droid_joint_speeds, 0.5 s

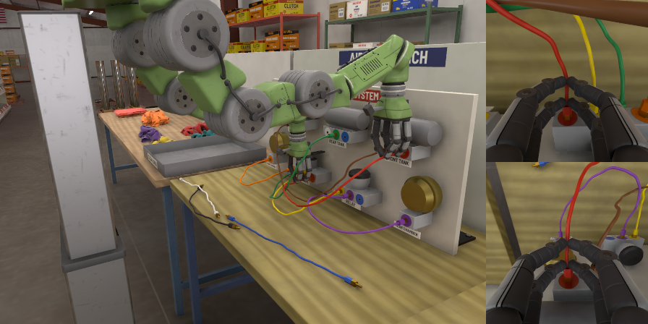R joints -7 34 51 24 52 -138 -30, 637 -127 1089, 3 -1 -100, 1 100 -1, 0, tips 19 -7 148, 18 8 148, -18 9 148, -18 -8 148. L joints 9 34 20 36 33 -104 -71, 637 289 895, 7 0 -100, 7 100 0, 0, tips 19 6 148, 18 -8 148, -18 -8 149, -18 8 149. Torso joints 804. Base. Camera -131 -816 1360, 41 86 -28, 90 -44 -4

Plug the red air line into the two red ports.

[-0.01, -0.14, 0.18, 0.01, 0.06, -0.08, 0.06, 1.00, 0.000, 0.000, 0.000, 0.000, 0.000, 0.000, 0.000, 0.000, 0.000, 0.000, 0.000, 0.000, 0.01, -0.17, 0.15, 0.12, 0.06, -0.12, 0.05, 1.00, 0.000, 0.000, 0.000, 0.000, 0.000, 0.000, 0.000, 0.000, 0.000, 0.000, 0.000, 0.000, 0.000, 0.000, 0.000, 0.000]
